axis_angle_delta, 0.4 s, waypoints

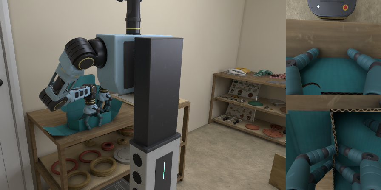R 464 -104 53, 7 1 -100, -2 100 0, 0, tips 18 0 124, 19 12 128, -19 6 130, -19 -6 130. L 385 25 14, -8 -1 -100, -3 100 -1, 51, tips 19 33 131, 19 -34 131, -19 -57 128, -19 60 128. Base. Camera -687 622 565, 70 -65 -28, -68 -74 2

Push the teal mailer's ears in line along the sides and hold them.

right position: -0.3 -0.1 -0.7; rotation: -0.83 0.52 0.20 0.6; thumb: 0.1 1.7 -1.3; index: 0.0 -3.2 -2.0; middle: 0.0 -3.9 -3.2; ring: 0.0 3.9 -3.2
left position: 0.0 0.2 -1.2; rotation: 0.22 0.97 0.13 1.5; gripper: 0.0; thumb: 0.0 -3.4 -1.3; index: 0.0 5.0 -2.4; middle: 0.0 6.4 -1.4; ring: 0.0 -6.6 -1.2
base: 0.0 0.0 0.0
